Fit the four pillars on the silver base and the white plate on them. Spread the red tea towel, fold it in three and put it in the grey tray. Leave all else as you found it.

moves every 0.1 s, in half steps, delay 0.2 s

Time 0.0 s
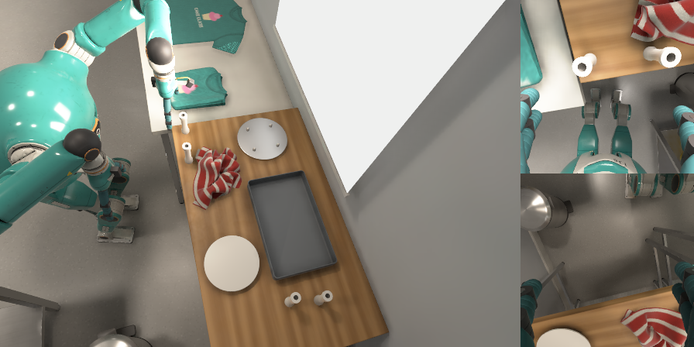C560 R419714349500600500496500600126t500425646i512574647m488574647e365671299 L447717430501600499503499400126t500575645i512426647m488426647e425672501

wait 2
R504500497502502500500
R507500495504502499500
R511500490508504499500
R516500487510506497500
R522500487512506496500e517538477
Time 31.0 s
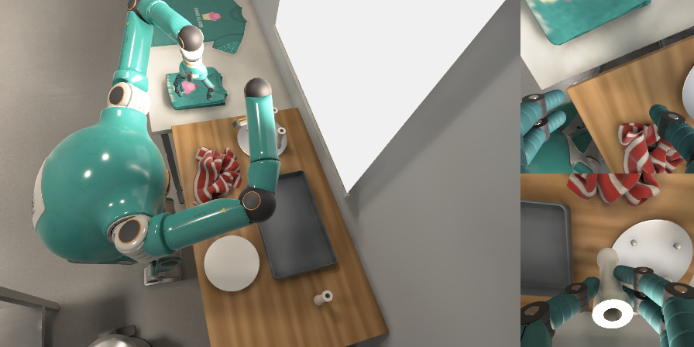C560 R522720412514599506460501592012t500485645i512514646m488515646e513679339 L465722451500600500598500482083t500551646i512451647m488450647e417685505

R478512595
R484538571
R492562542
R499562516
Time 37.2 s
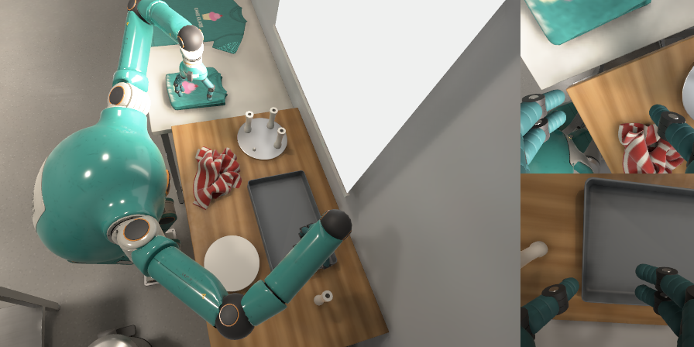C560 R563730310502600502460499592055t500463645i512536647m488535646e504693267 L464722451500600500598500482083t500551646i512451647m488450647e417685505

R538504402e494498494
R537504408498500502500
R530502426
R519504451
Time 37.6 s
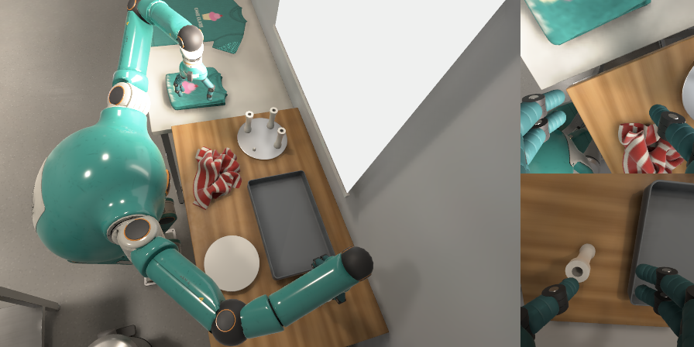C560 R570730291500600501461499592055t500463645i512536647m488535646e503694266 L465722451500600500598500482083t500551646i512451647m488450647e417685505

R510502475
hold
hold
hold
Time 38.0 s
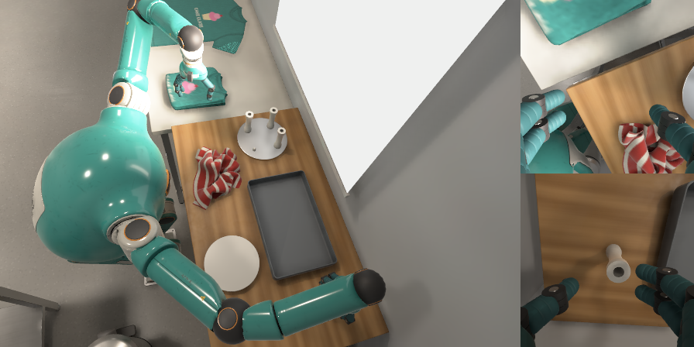C560 R574731281500600501460499592055t500463645i512536647m488535646e504694267 L464722451500600500598500482083t500551646i512451647m488450647e417685505

R495518512t500505500i500495500m500495500
R493538520
R495554514i500495500m500495500
R500560506t500505500i500495500m500495500
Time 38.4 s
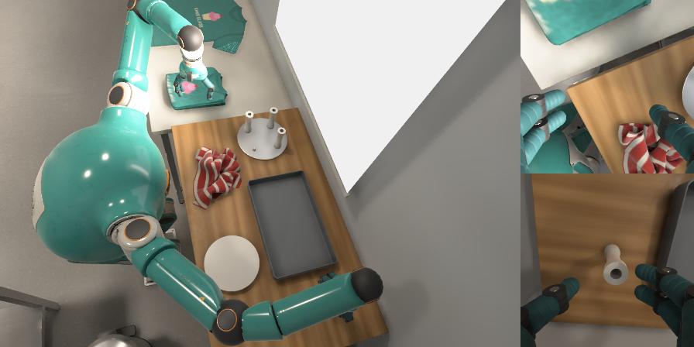C560 R573734283500600500460500592052t500465645i512534647m488534646e503695266 L464722451500600500598500482083t500551646i512451647m488450647e417685505

R500556502500500500500t500506499i500495499m500495499
R500544500t500502500i500497500m500498500
R500526500t500506499i500495499m500495499
Rt500499501i500500501m500500501
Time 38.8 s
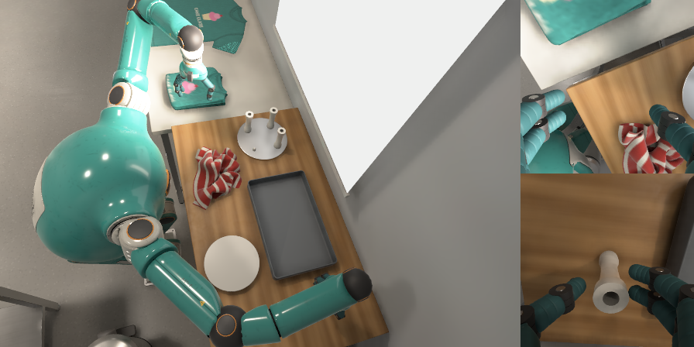C560 R573746284500600500460500592040t500471645i512528646m488528646e502699263 L465722451500600500598500482083t500551646i512451647m488450647e417685505

Ri500501500
Rt500502501i500497501m500497501
Rt500512500i500488500m500488500
Rm500487500
Rt500504499i500497499m500496499
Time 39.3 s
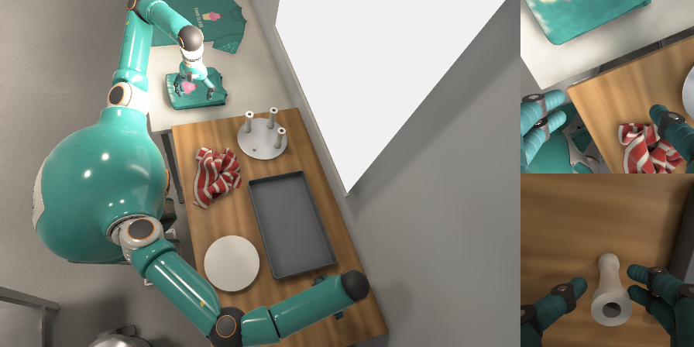C560 R573748284500600500460500592038t500472646i512527647m488527647e502700262 L464722451500600500598500482083t500551646i512451647m488450647e417685505

Rt500513495i500490496m500489496
Rt500503499i500498499m500497499
Rt500509497i500492498m500492498
Rt500515494i500487496m500487496
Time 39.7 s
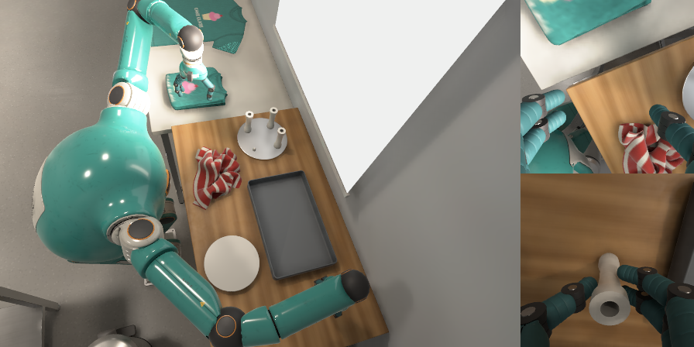C560 R573748284500600500460500592013t500485644i512516645m488515645e502700262 L464722451500600500598500482083t500551646i512451647m488450647e417685505

Rt500521490i500483494m500483493
Rt500519491i500485494
Rt500517492i500487495m500486494
Rt500515494i500488496m500488496
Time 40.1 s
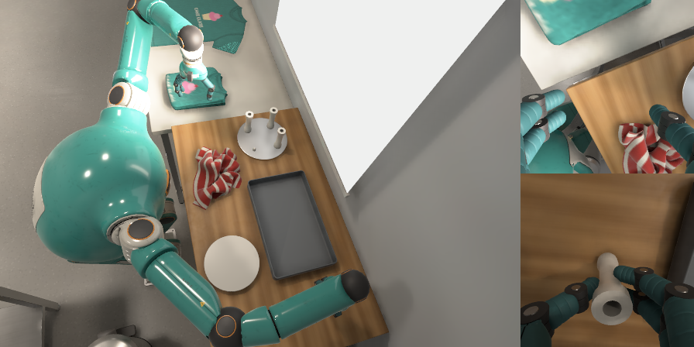C560 R573748284500600500460500592011t500486644i512514645m488514646e502700262 L464722451500600500598500482083t500551646i512451647m488450647e417685505

Rt500513494i500489496m500489496
R500496500t500512495i500490496m500490496
R500476500t500511495i500491496m500490496
R500452500t500511496i500491497e500480508
R496426504t500510496i500492497m500491497
R491414516
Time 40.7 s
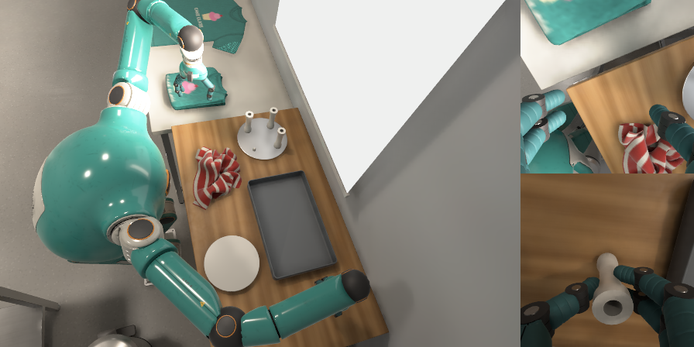C560 R573746284500600500460500592011t500486644i512514646m488514646e502699263 L465722451500600500598500482083t500551646i512451647m488450647e417685505

R481434545
R471466576t500510496m500492497
R464486594
R462496598t500509496i500493497e509490515
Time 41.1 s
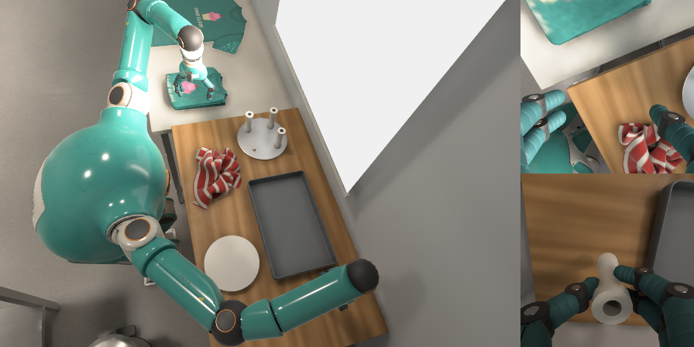C560 R571730289500600500460500592012t500485644i512514646m488514646e503694266 L464722451500600500598500482083t500551646i512451647m488450647e417685505

R462500596
R462500598i500493498
R462502598500500502500
R462500596t500510496
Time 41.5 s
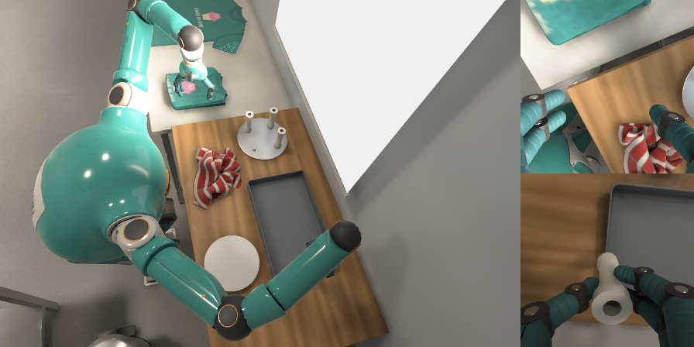C560 R562729313501600500460500592012t500485644i512514646m488514646e506692270 L464722451500600500598500482083t500551646i512451647m488450647e417685505

R462500596i500492497e522492539
R462500598e522490543
R462500598e525492552
R462500596e525494556
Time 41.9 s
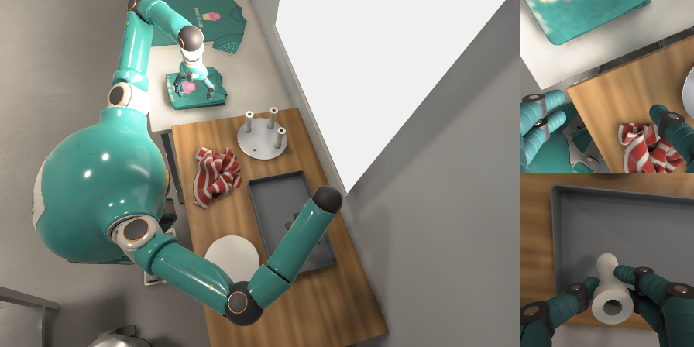C560 R554729334500600500460500592012t500485644i512514646m488514646e511691279 L464722451500600500598500482083t500551646i512451647m488450647e417685505

R462500598e524492564
R462500598e522492567
R462500598e520492571
R462500596e516492573
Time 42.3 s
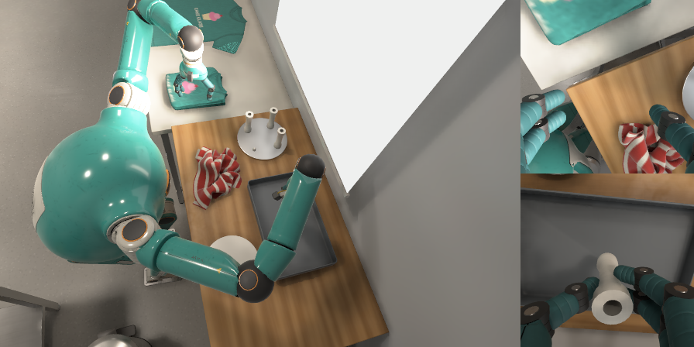C560 R547729353500600500460500592012t500485644i512514646m488514646e515690289 L464722451500600500598500482083t500551646i512451647m488450647e417685505

R462500596e512490577
R462500598
R462498598
R462500598
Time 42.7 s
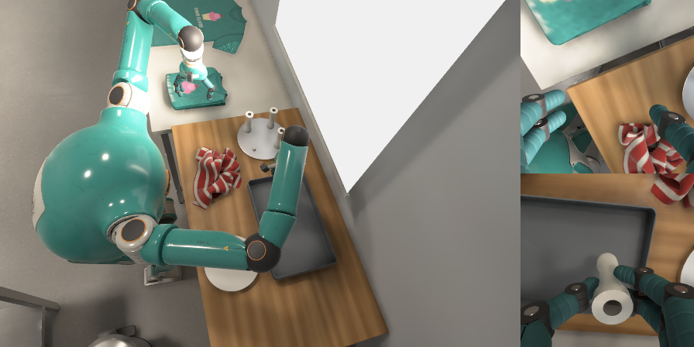C560 R539729374500600500460500592012t500485644i512514646m488514646e519688305 L464722451500600500598500482083t500551646i512451647m488450647e417685505

R462500596
R462500598t500509497e487492591
R464506594e481492587
R467512584
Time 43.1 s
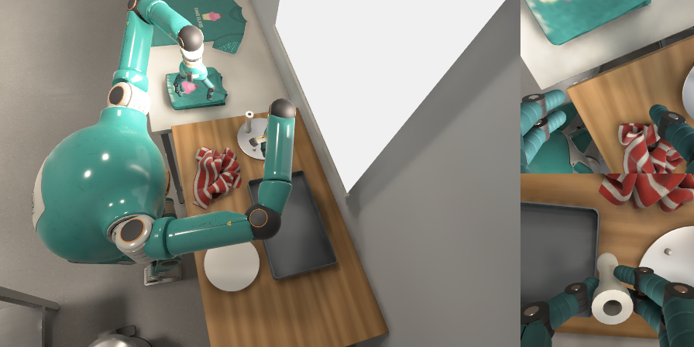C560 R530729399500600500460500592012t500485644i512514646m488514646e518686330 L465722451500600500598500482083t500551646i512451647m488450647e417685505

R479524555
R490530525i500494498
R498524506
Rt500508497m500493498
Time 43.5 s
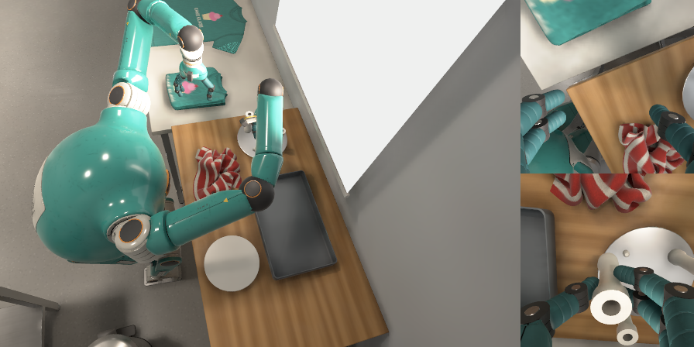C560 R524732414500600500460500592012t500485645i512514646m488514646e516688341 L464722451500600500598500482083t500551646i512451647m488450647e417685505

hold
hold
R495510516502500502500
R490520529504500502500
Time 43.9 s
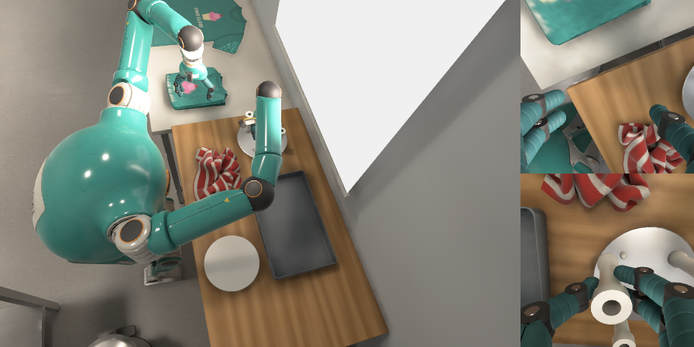C560 R524734414500600500460500592012t500485645i512514646m488514646e516689341 L464722451500600500598500482083t500551646i512451647m488450647e417685505

R488524529t500507497i500495498m500494497
R493524520502500500500
R497526510
R500526502i500494498
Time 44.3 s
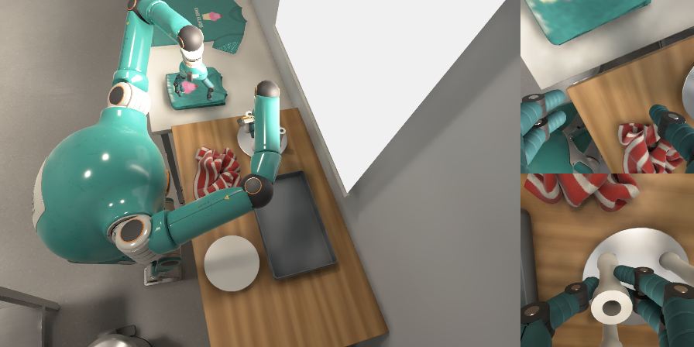C560 R522738419499600502460498592012t500485645i512514646m488514646e515691344 L464722451500600500598500482083t500551646i512451647m488450647e417685505

R500526500t500509497i500493498m500492498
R500524500t500510496m500492497
hold
R500504500t500509496
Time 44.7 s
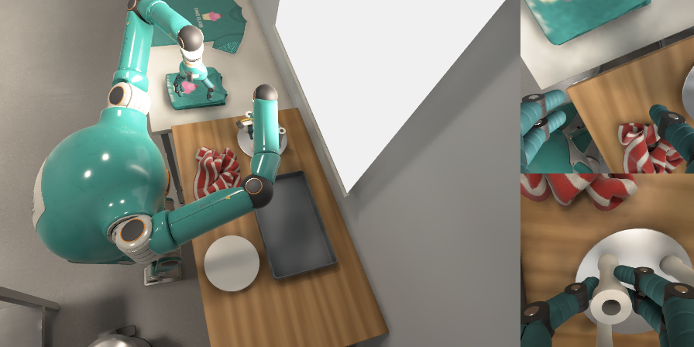C560 R522744420499600502460498592012t500485645i512515646m488514646e516694345 L464722451500600500598500482083t500551646i512451647m488450647e417685505

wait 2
Rt500504499i500497499m500496499
Rt500500501i500499500m500500501
Rt500499500i500502500m500502500
Rt500498500i500503500m500503500
Rt500496499i500504500m500504499
Rt500491500i500509500m500509500
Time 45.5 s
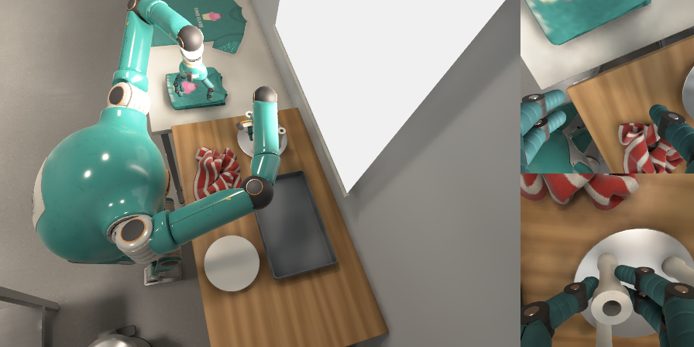C560 R522745420499600502460498592015t500484645i512516646m488516646e516695345 L464722451500600500598500482083t500551646i512451647m488450647e417685505

Rt500488500i500512500m500512500
R498500500t500490501
hold
hold
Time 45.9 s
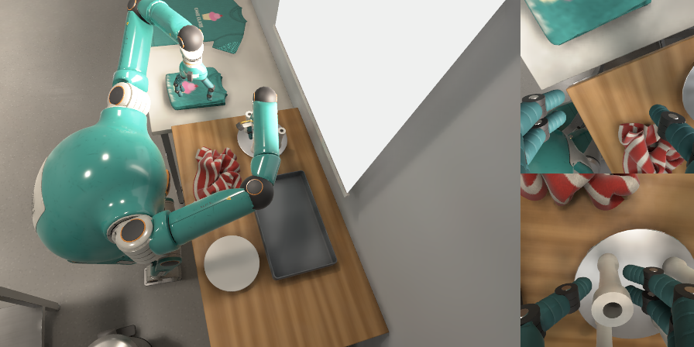C560 R522745420499600502460498592034t500474645i512525646m488525646e516695345 L464722451500600500598500482083t500551646i512451647m488450647e417685505

R502488500t500492500i500507500m500508500e496486496
R502464500t500484500i500515500m500516500
R500438500t500480500i500520500m500520500
R498416498
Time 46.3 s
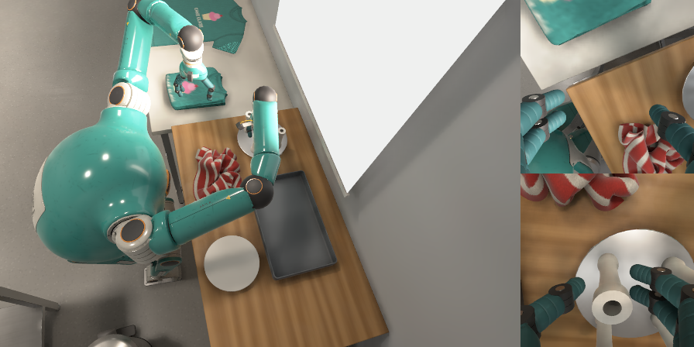C560 R522744420499600502460498592047t500467646i512532646m488532646e516694345 L465722451500600500598500482083t500551646i512451647m488450647e417685505

R497418484500506500500i500509500
R494442462500518502500
R496470440502528502500e514478437
R494490426502532502500t500499500e519486419
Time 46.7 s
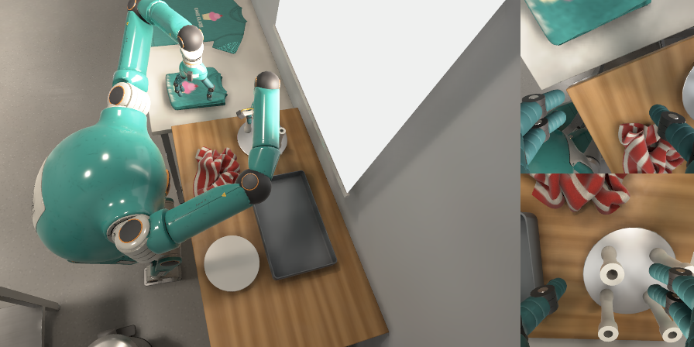C560 R521727418499600503464497593082t500450646i512549646m488549646e514686345 L464722451500600500598500482083t500551646i512451647m488450647e417685505

R493500419502534500500e517492415
R493502419500536502500
R493502421500536502500 L503502488
R491500421502536502500 L510504467498498500500
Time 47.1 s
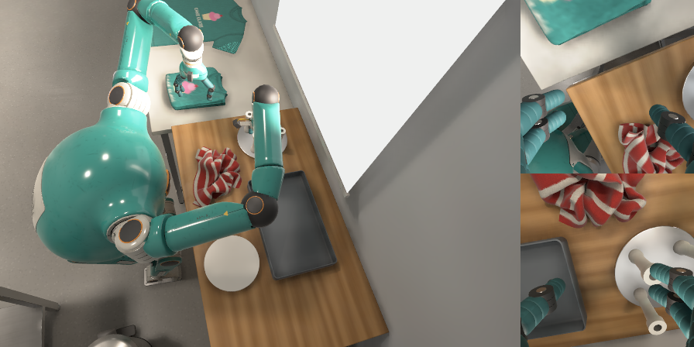C560 R520725402500600505488495599083t500449646i512550647m488549646e517683329 L464722451500600500598500482083t500551646i512451647m488450647e417685505

R493502419502536502500 L517508441498496500500
R493502417502536504500 L525510419498494500500
R493502419500536504500e485492417 L530512406498494500500
R493502421500536504500 L532514402496494500500e601468456
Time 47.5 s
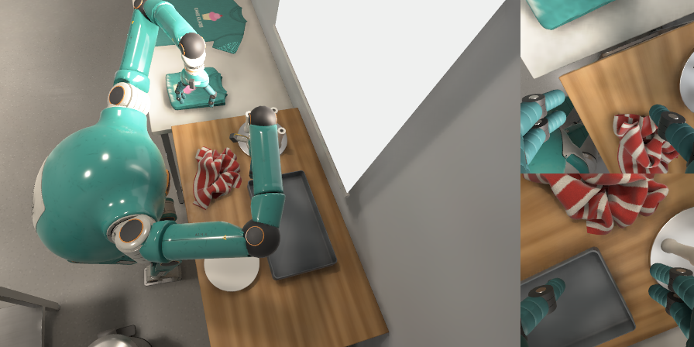C560 R518725384500600506515494599083t500449646i512550647m488549646e518683310 L467723442500600499599500484083t500551646i512451647m488450647e423682503

R493500421502536504500 L530514402496494500500
R493502421502536504500 L530514400494494500500
R493500419500536502500 L530512400494492500500
R493502419500536502500 L530514402496492500500
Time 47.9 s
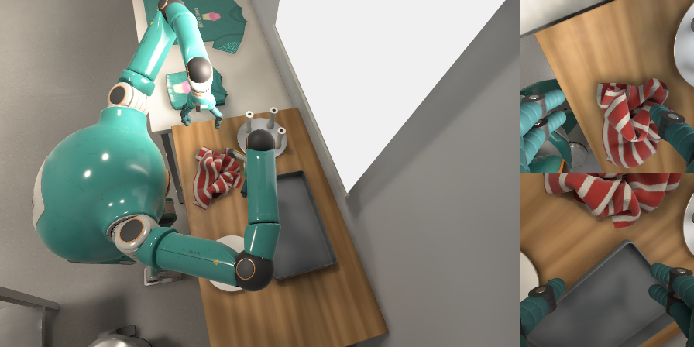C560 R516726365499600508545493589083t500449646i512550647m488549646e512683287 L474726417500600497599500489083t500551646i512451647m488450647e450673490

R491502419502536504500 L530514400496494500500e571474420
R493502421502534504500 L530512400494494498500
R493500421502534504500 L530512402494494498500
R493500421502536504500 L530514402496494500500
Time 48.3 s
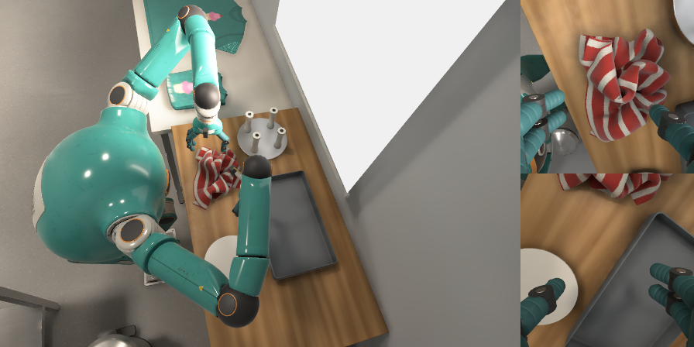C560 R514726347500600510567493574083t500449646i512550647m488549646e503685270 L481729395500600494600500494083t500551646i512451647m488450647e466668472

R493502421502536504500 L532514402496492500500
R491502421500536504500 L532512400496492500500
R491500421500534504500 L530512400496494498500e533500410
R493500421502534504500 L530514402496494498500e525500409
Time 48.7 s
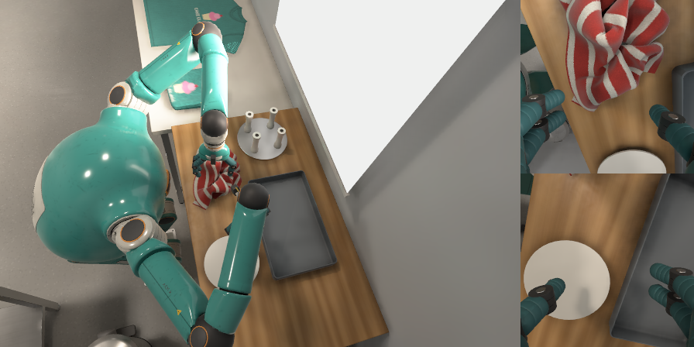C560 R512726332499599511583494555083t500449646i512550647m488549646e493687258 L487732376500600492600500499083t500551646i512451647m488450647e475668457

R493502419502536506500 L530518402494492500500
R493502419502536506500 L530522402494494500500
R492504423502536504500 L527534411496494500500
R492506425502536504500 L523550421496492498500
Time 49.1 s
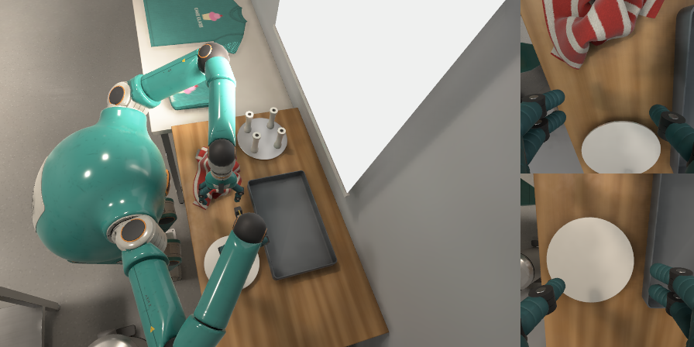C560 R510726315499599513595497531083t500449646i512550647m488549646e477690247 L493735354500599489600500504083t500551646i512451647m488450647e482669437

R494522428500530504500e431520474 L518556439496494498500
R494542432500520502500e433522480 L512546459496496500500
R495562442500512502500e435516484 L509530477
R495578452e443514489
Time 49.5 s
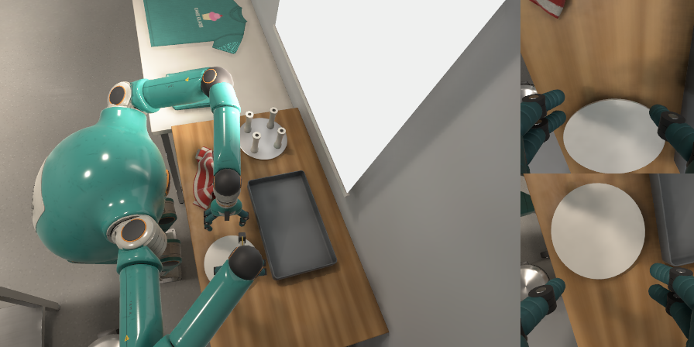C560 R508730298499599514600500508083t500449646i512550647m488549646e461694240 L497746338501599487600500509083t500551646i512451647m488450647e486675420

R496574464 L500502500
R498556474
R499534484
hold
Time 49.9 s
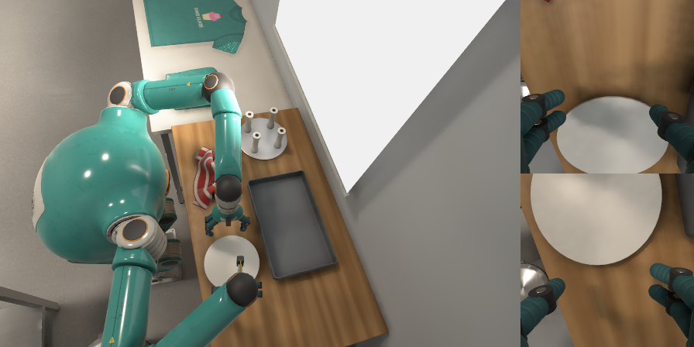C560 R507745288499599514600501504083t500449646i512550647m488549646e448697237 L498748336501599486600500509083t500551646i512451647m488450647e487678417

hold
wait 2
E502499
E519493
E547484
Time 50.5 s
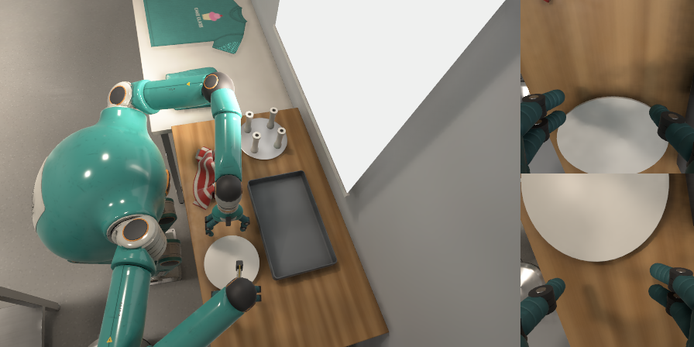C560 R507748287499599514600500504083t500449646i512550647m488549646e446697237 L498748336501599486600500509083t500551646i512451647m488450647e487678418

E575474
E588469
E580472
E553481
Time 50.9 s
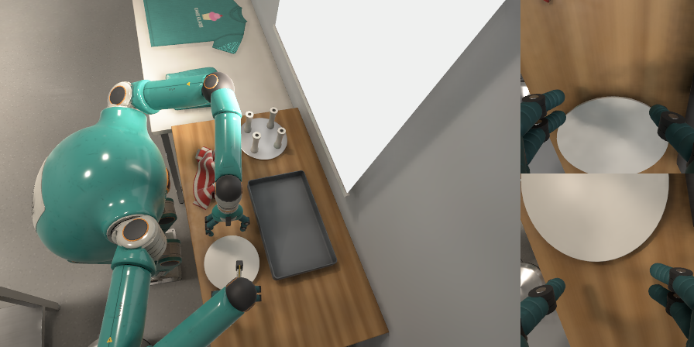C560 R507748287499599514600500504083t500449646i512550647m488549646e446697237 L498748336501599486600500509083t500551646i512451647m488450647e487678418

hold
hold
hold
hold
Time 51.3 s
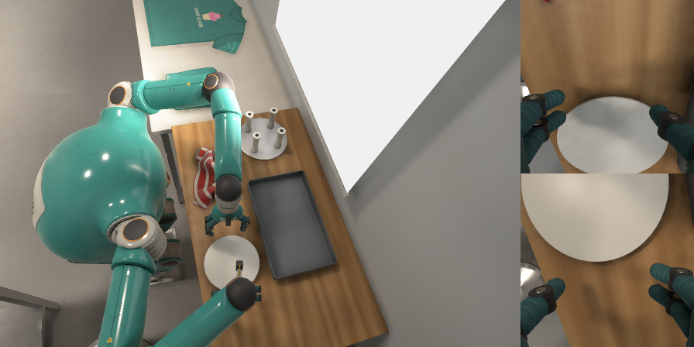C560 R507748287499599514600500504083t500449646i512550647m488549646e446697237 L498748336501599486600500509083t500551646i512451647m488450647e487678418

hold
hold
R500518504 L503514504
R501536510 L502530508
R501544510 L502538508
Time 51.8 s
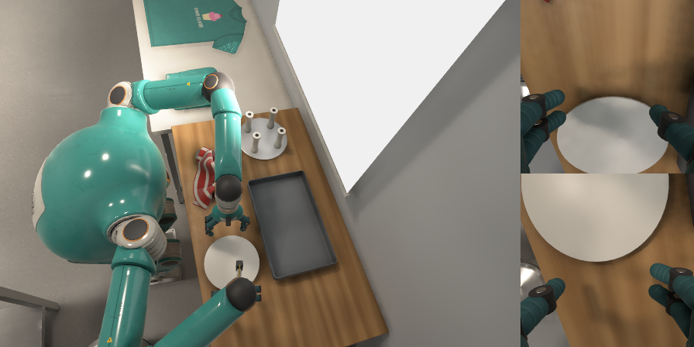C560 R507748287499599514600500504083t500449646i512550647m488549646e446697237 L498748336501599486600500509083t500551646i512451647m488450647e487678418

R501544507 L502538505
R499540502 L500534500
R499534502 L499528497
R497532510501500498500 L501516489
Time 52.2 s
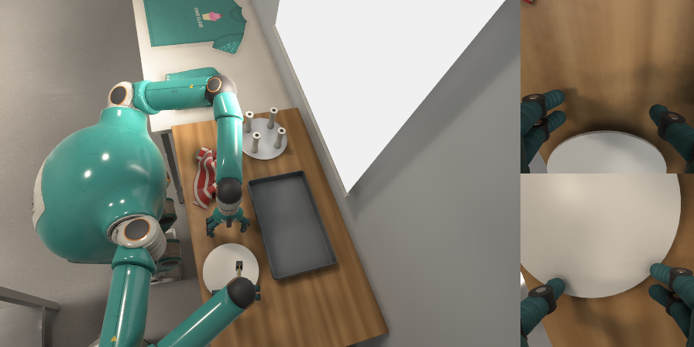C560 R507757289499599514600501504084t500448645i512550647m488549646e447696237 L499756338501599486600500509083t500551646i512451647m488450647e488681418

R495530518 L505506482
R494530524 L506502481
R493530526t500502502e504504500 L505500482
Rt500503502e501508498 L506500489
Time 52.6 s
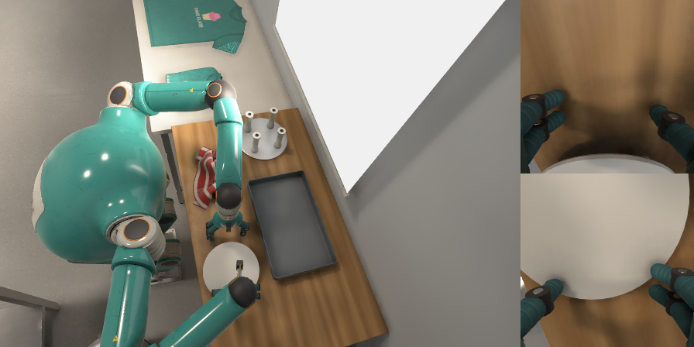C560 R507758290498599514600502505085t500447644i512550646m488549646e449695238 L499759335501599486600500509083t500551646i512451647m488450647e489683416

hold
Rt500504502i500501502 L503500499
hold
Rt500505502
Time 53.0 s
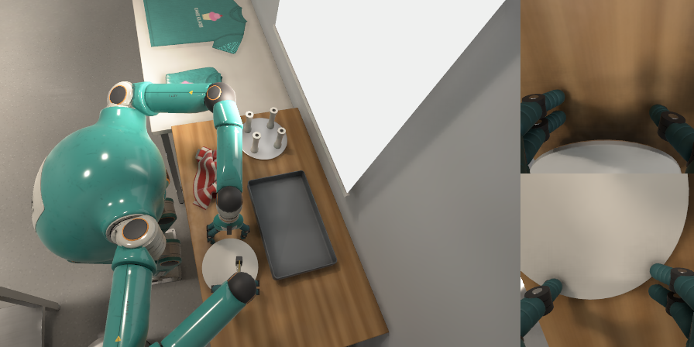C560 R507758293497599515600502505086t500446645i512549646m488549646e450696238 L499759334501599486600500509083t500551646i512451647m488450647e489684414

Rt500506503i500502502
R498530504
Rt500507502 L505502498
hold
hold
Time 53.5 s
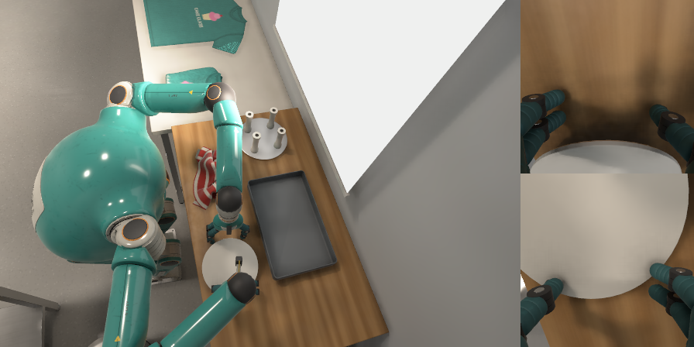C560 R506757292497599515600502505085t500447646i512550647m488549646e450696237 L499759334501599486600500509083t500551646i512451647m488450647e489684414

Rt500507501 L503500499
hold
R500524504 L499500502
R500514504t500507501 L490500506
R500502504t500508501i500502500 L487500507
R501490503i500501500
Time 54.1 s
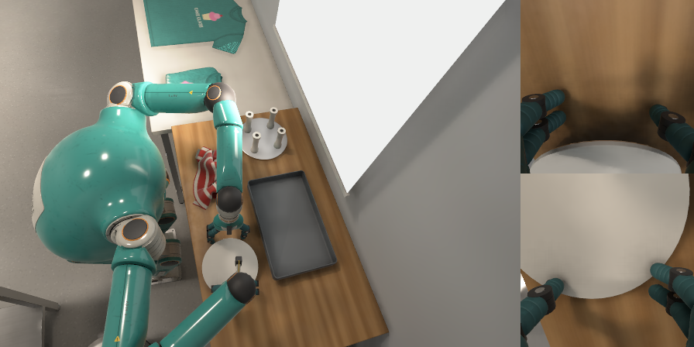C560 R506757293497599515600502505085t500448646i512550647m488549646e450696237 L499759334501599486600500509083t500551646i512451647m488450647e489683414

R500484491 L499500502
R499484477t500501500i500499499
R499486468t500495499
R500490466t500494499
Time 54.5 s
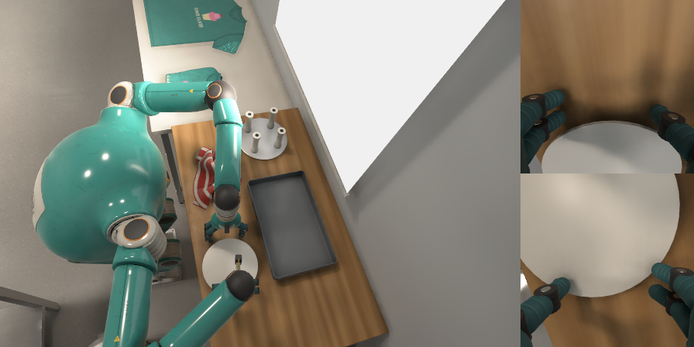C560 R506755292499599514600501504079t500455647i512551647m488549646e449696237 L498759335501599486600500509083t500551646i512451647m488450647e488683415

R501496473
R501500487
hold
hold
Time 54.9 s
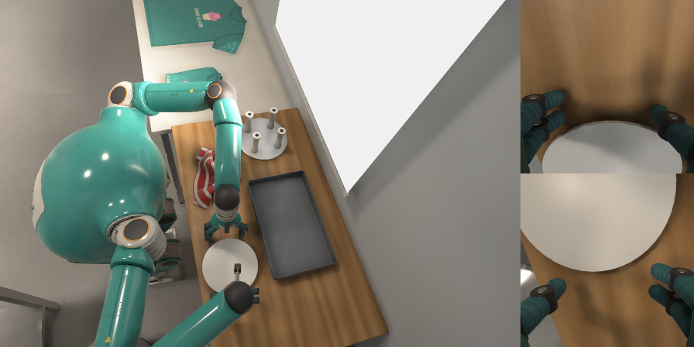C560 R506753285500599514600500504083t500450646i512550646m488549646e443697237 L498759335501599486600500509083t500551646i512451647m488450647e488683415

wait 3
L497502501
hold
L500500500
hold
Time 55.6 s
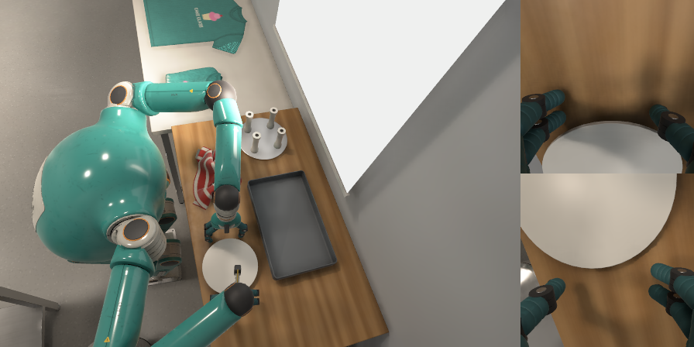C560 R506753285500599514600500504083t500449646i512550646m488549646e443697237 L497759335501599486600500509083t500551646i512451647m488450647e488683415

hold
R499516502 L501500498
R500532504 L504500497
R498536504e504506500
R498530504
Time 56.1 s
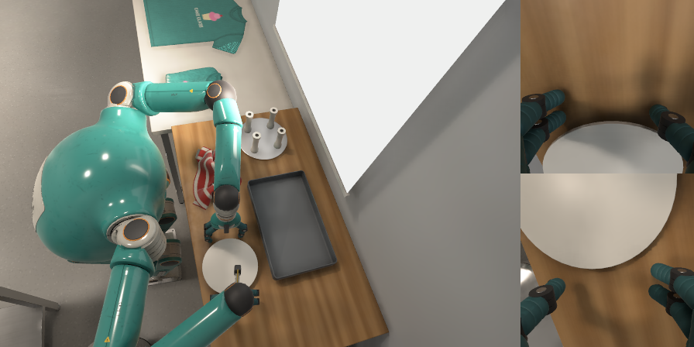C560 R506755285500599514600500504083t500449646i512550646m488549646e443697237 L497759335501599486600500509083t500551646i512451647m488450647e488683415

R497518510 L502500492
R496508516 L501500485
R497500519 L503500481
R497500519 L503500481
